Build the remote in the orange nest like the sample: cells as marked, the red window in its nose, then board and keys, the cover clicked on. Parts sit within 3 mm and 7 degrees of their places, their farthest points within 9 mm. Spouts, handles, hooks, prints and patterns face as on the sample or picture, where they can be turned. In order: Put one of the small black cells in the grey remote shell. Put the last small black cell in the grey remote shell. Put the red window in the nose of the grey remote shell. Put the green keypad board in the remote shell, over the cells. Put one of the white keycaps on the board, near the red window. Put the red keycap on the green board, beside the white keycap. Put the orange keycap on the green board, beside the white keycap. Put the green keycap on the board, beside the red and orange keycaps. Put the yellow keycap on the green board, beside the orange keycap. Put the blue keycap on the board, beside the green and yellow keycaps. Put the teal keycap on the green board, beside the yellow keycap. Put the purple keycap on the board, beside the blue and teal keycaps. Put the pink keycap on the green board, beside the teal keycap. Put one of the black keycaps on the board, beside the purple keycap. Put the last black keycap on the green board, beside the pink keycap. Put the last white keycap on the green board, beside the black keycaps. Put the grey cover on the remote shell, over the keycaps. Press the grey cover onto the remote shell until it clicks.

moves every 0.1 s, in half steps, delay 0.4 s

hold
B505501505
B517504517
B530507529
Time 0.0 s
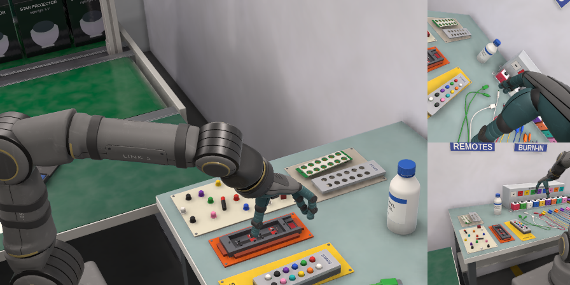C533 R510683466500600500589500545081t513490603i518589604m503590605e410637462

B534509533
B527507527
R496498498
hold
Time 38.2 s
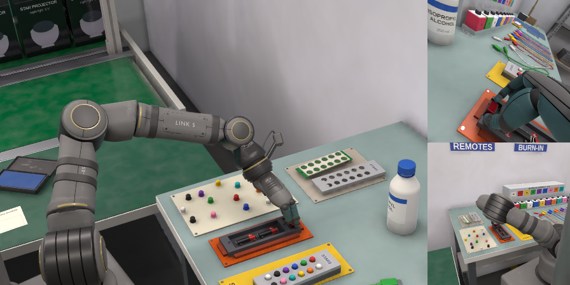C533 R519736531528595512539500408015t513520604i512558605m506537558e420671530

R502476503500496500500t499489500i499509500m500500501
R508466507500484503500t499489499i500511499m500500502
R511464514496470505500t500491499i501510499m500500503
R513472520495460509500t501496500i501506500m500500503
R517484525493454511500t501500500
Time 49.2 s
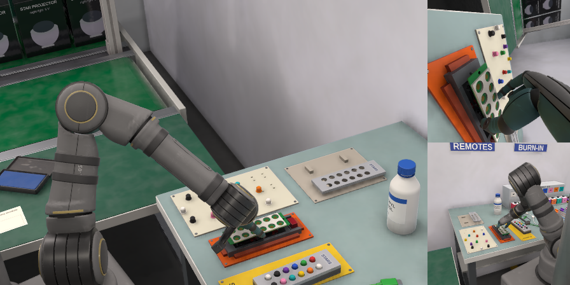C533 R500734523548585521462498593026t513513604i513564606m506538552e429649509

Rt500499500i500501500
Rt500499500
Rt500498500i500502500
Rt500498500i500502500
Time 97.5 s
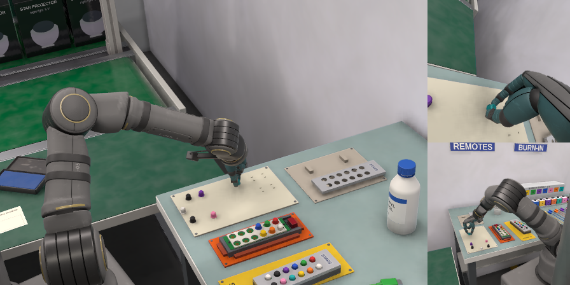C533 R492734568501600502531498595002t513528604i513549605m505537560e417657520

R522500356
R522500356
R522502362
R520502373e536484475
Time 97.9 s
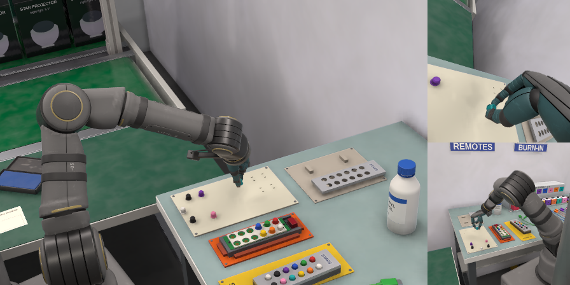C533 R494728553501600502531498595002t513528604i513549605m505537560e418651514

R514508401
R508512433
R505512464
hold
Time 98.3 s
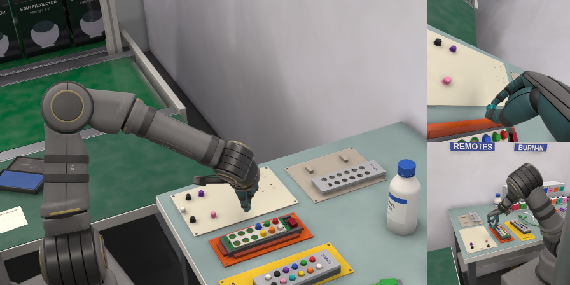C533 R498728530501600502531498595002t513528604i513549605m505537560e423647508

hold
hold
hold
R502506499
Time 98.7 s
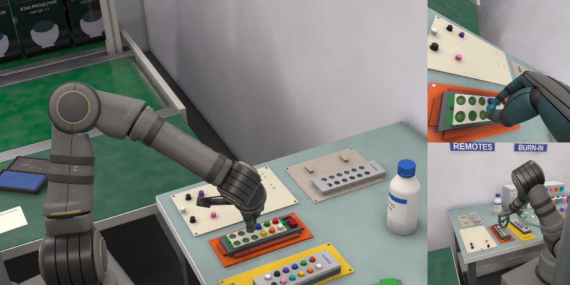C533 R499730520501600502531498595002t513528604i513549605m505537560e426647506

R502512499
R502518499
R502520499t501502500i500499500
R503518500t500501500
R503516500t500499500i500501500
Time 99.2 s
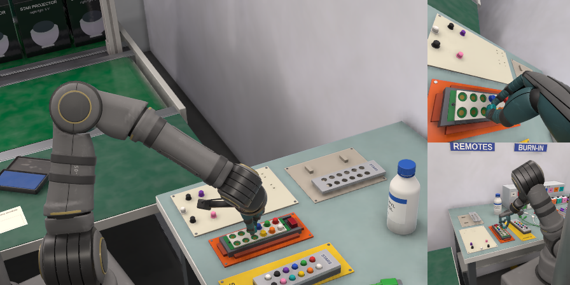C533 R499731519501600502531498595002t513528604i513549605m505537560e427647507

Rt500498500
R502506499t500498500i500502500
Rt500497500i500503500
Rt500498500i499504500m500500501
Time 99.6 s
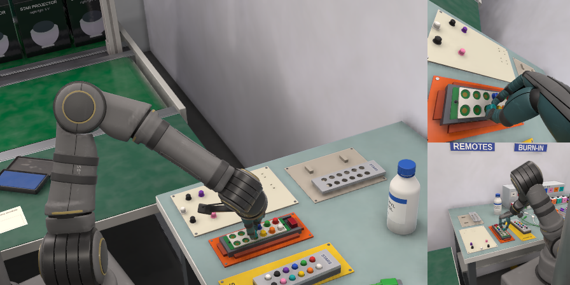C533 R499733519501600502531498595003t513528605i513549606m505537560e428648507

Rt500499500
Ri499503500
R500498500i500503500
R500488500
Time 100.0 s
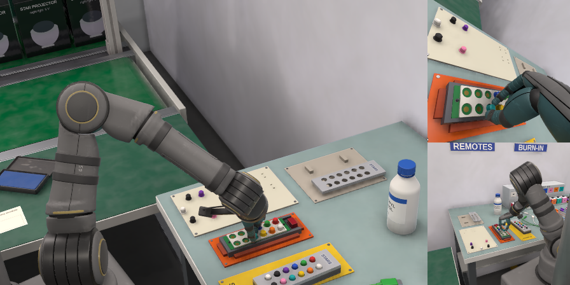C533 R499734519501600502531498595006t513525605i514551605m505537560e429648508

R498476504i500501500
R486466524m500500501
R471462550i500499500
R453472580e428498502
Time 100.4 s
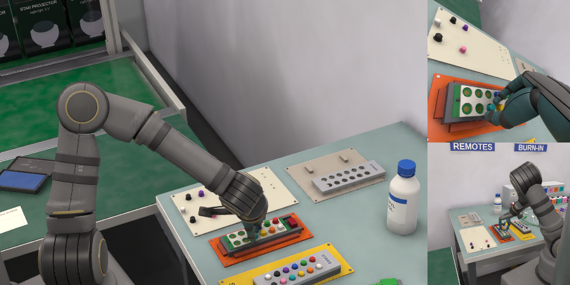C533 R499734519501600502531498595009t513524605i513554605m505537561e429648507

R439484601e420508511
R431494614e418514515
R430496618e421518513
R427498618e427520511
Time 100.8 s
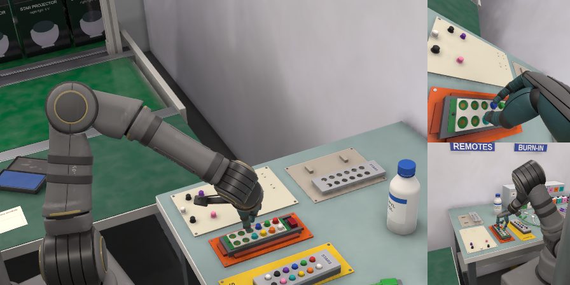C533 R496729525501600502531498595009t513524605i513554605m505537562e421646506

R427500618e433522509
R430504612501500502500e443524511
R439510601
R455520573
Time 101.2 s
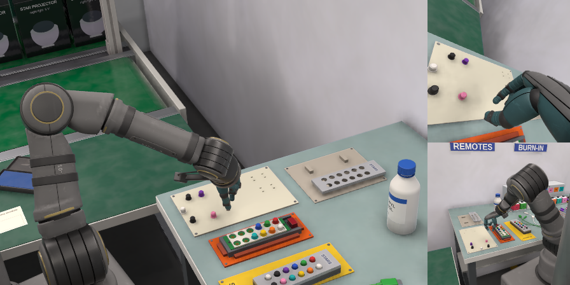C533 R485728544501600501531499595009t513524605i513554605m505537562e409649509

R473526544
R488522520
hold
hold
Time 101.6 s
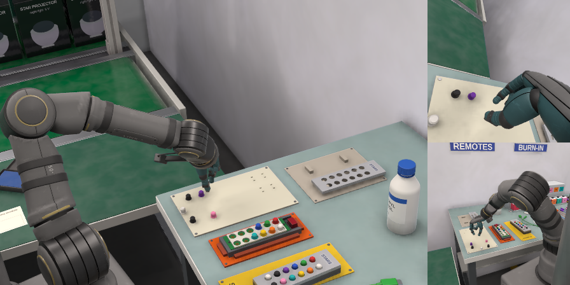C533 R475729560500600501531499595009t513524605i513554605m505537562e401653511

hold
hold
R500506500
R494512502
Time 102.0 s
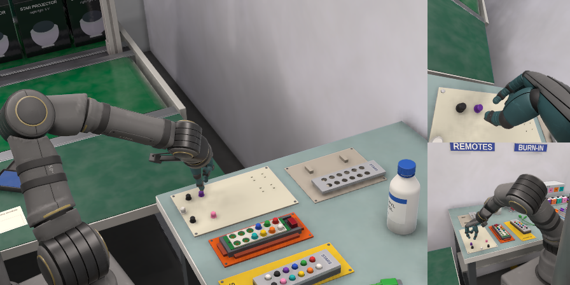C533 R473732563500600502531498595009t513524605i513554605m505537562e401653512

R490524503
R490530503
R492532503
R497526500
R499518498
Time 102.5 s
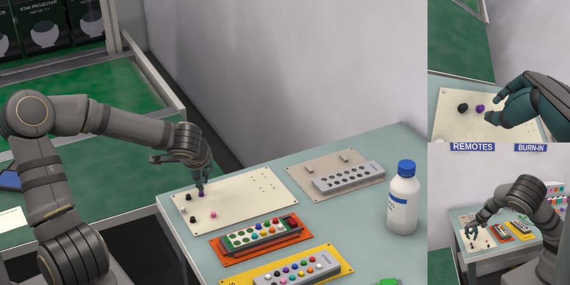C533 R472734563500600502531498595009t513524605i513554605m505537562e401654512

hold
hold
Rt500504500i500498500
Rt500506500i500495500
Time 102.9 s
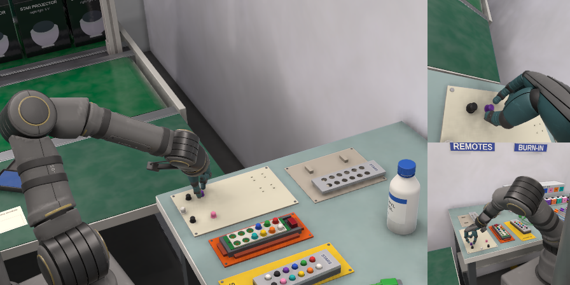C533 R471738563500600502531498595009t513524605i513554605m505537562e401655513

Rt500506500
Rt500506500i500495500
Rt500502499i500498499
Rt500502499i500498499m500499499
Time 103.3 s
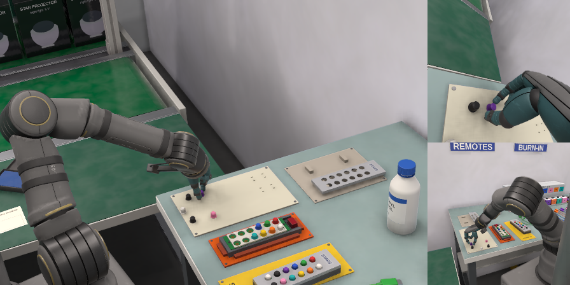C533 R471739563500600502531498595005t513527605i513552605m505537562e401655514

hold
hold
R502488499m500500499
R503472498
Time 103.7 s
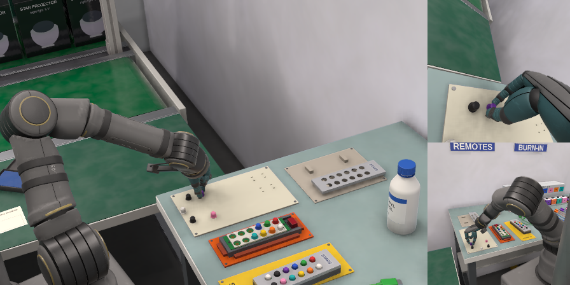C533 R471739563500600502531498595002t513529605i513550605m505537562e401655514

R508448491
R516432478
R536442449
R556464419e528478484
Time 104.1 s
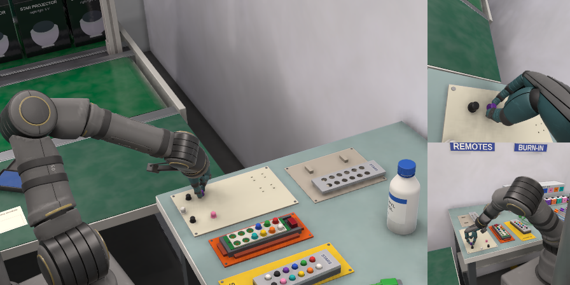C533 R471737563500600502531498595002t513529605i513550605m505537561e401655513

R571484399
R578494389
R579498386
R579500386e572482492
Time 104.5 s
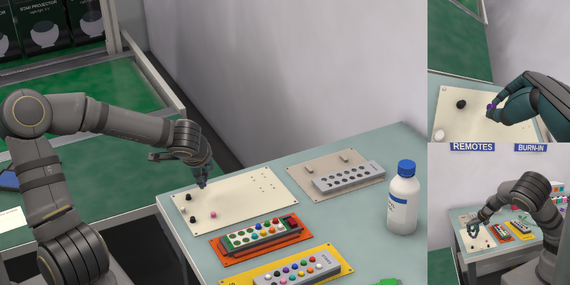C533 R475729557500600502531498595002t513529605i513550605m505537561e402651509

R574500390e574488494
R568502399e569492494
R553508421
R536512449
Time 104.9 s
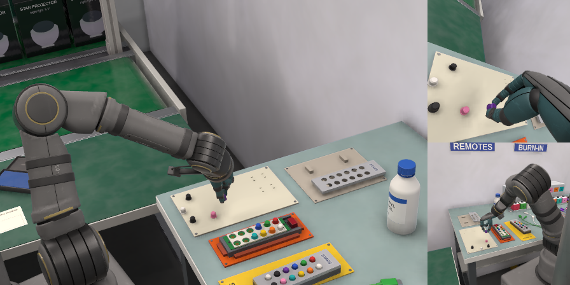C533 R487728540500600502531498595002t513529605i513550605m505537561e412647507

R519512472
hold
R504502495
hold
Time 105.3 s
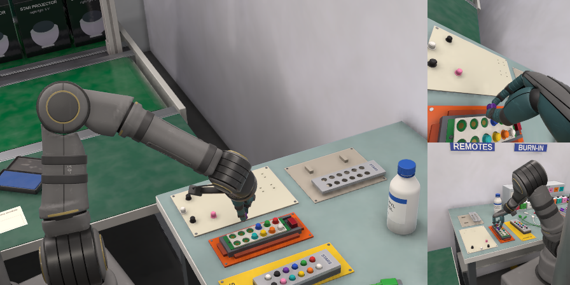C533 R496729526500600502531498595002t513529605i513550605m505537561e422646506

hold
hold
R502506499
R502514499
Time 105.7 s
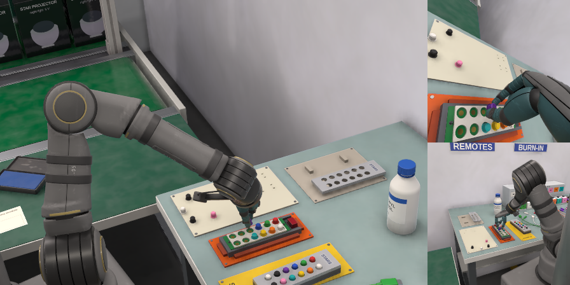C533 R497730525500600502531498595002t513529605i513550605m505537561e424646506

R503518498
R502520499
R502518499t500501500i500499500
R502518499t500499500i500501500
Rt500498500i500502500
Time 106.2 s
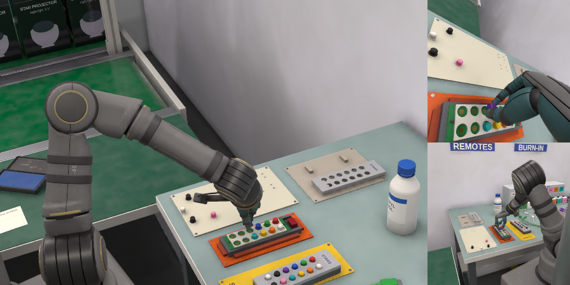C533 R497732525500600502531498595002t513529605i513550605m505537561e425647507

Rt500498500i500502500
Rt500497500i500503500
hold
Rt500496500
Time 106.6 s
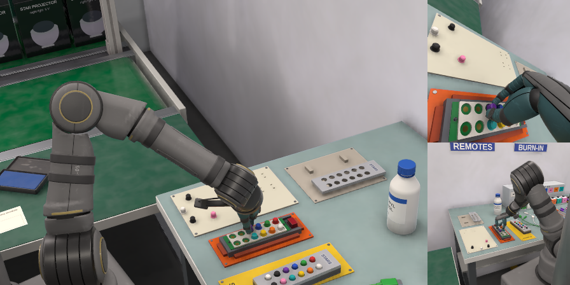C533 R497734524500600502531499595003t512528605i513551605m505537561e426647507

hold
Rt500496500
R500498500
R500490500
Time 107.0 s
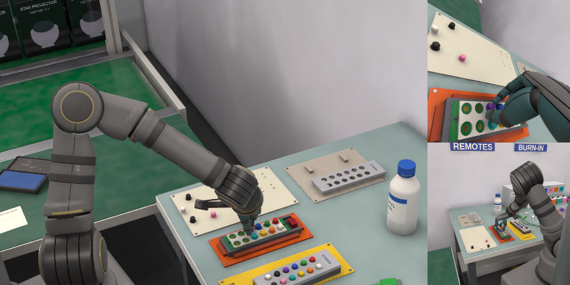C533 R497734524500600502531499595007t512526604i513554605m505537561e426647507

R500478503
R485466517t501500500m500500501
R469462535t500501500
R444470559e425496495
R429484575t500501500m500500501e414504501
R424498582t500501500e418512505
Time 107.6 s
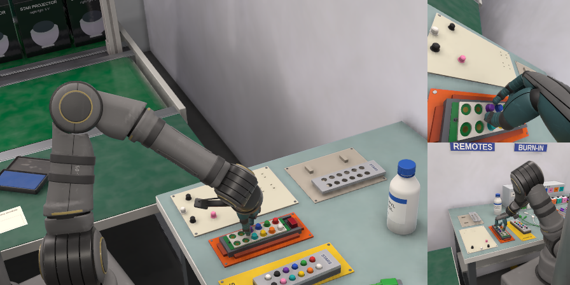C533 R497733525500600502531498595010t512523604i513554605m505537561e424647506

R429510575e430514504
R449520555
R470524533
R488520514
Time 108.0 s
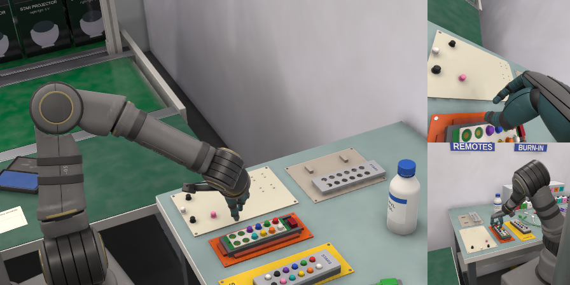C533 R489728534500600501531499595009t513524604i513554605m505537562e412647506

hold
hold
hold
hold
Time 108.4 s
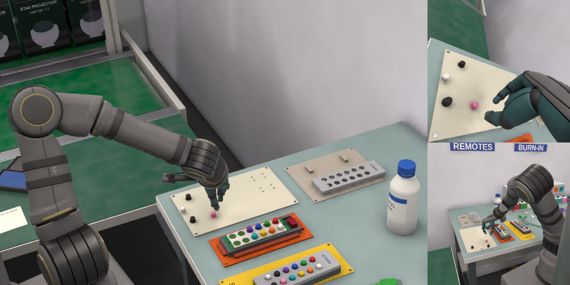C533 R481731543500600502531498595008t513525604i513554605m505537562e407648507

R496506501
R492512503
R488524504
R488530504
R491532502
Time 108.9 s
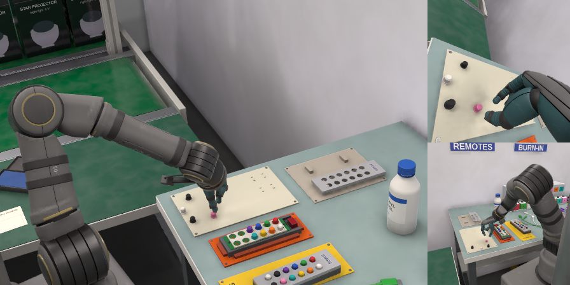C533 R480732543500600502531498595008t513525604i513554605m505537562e407648507

R496528501
hold
R500508500
hold
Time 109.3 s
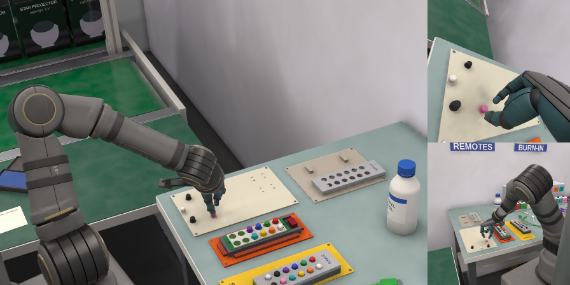C533 R478736544500600502531498595008t513525604i513554605m505537562e408648507

Rt500502500i500497500
Rt500504500i500495500
Rt500504500i500495500
Rt500504500i500494500
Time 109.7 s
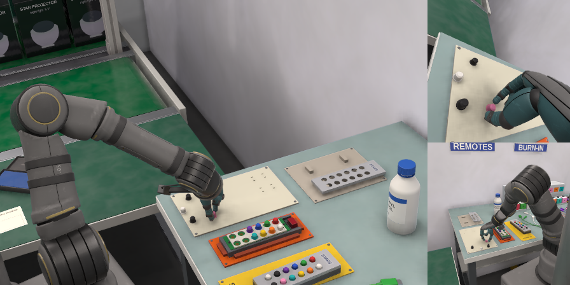C533 R478739544500600502531498595008t513525604i513554605m505537562e408649508

Rt500504500i501494500
Rt500501499i500497499
Rm500500499
Ri500499499
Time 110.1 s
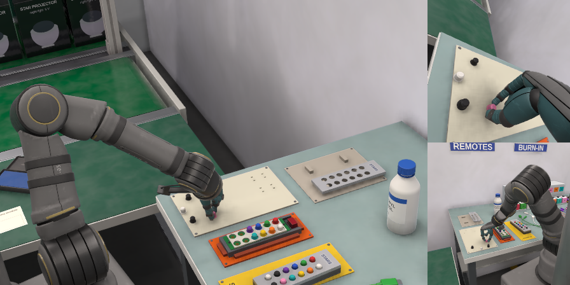C533 R478739544500600502531498595003t513528605i513550606m505537562e408649508

Rm500500498
hold
hold
R502490499
